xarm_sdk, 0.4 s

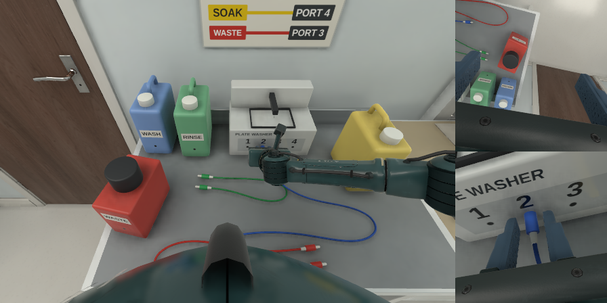R 589 -116 55, 82 -1 -58, -2 -100 -1, 29. L 206 286 616, 0 0 -100, 0 100 0, 110. Base. Head 0 48. Camera 108 0 580, 67 0 -74, 0 -100 0
right.set_servo_cartesian([589.1, -116.1, 54.5, -179.0, -54.9, -2.1])
right.set_gripper_position(220)
left.set_servo_cartesian([206.3, 286.1, 616.1, -179.8, 0.0, 179.9])
left.set_gripper_position(850)
base.move(0.0, 0.0, 0.0)
head.move(0.0, 48.0)

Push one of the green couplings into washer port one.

right.set_servo_cartesian([570.1, -112.9, 77.9, -179.1, -58.5, 3.1])
base.move(0.2, 0.1, 0.0)
